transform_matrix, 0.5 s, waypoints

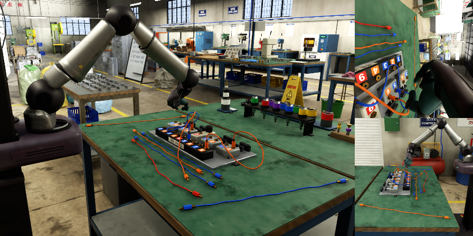R 648 83 176, 59 27 -76, -42 91 0, 9, tips 18 30 106, 18 64 108, 7 44 74, -10 40 66, -21 39 59. Base. Camera -91 -1014 510, 53 80 -27, 84 -55 0
matrix: -0.694 -0.419 0.585 0.648 -0.322 0.908 0.269 0.083 -0.644 -0.001 -0.765 0.176; gripper: 0.009; thumb: 0.018 0.030 0.106; index: 0.018 0.064 0.108; middle: 0.007 0.044 0.074; ring: -0.010 0.040 0.066; little: -0.021 0.039 0.059
base: 0.000 0.000 0.000

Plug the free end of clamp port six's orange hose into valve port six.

matrix: -0.677 -0.728 0.105 0.563 -0.720 0.685 0.111 0.018 -0.153 0.000 -0.988 0.157; thumb: 0.018 0.029 0.106; index: 0.018 0.065 0.107; middle: 0.006 0.044 0.074
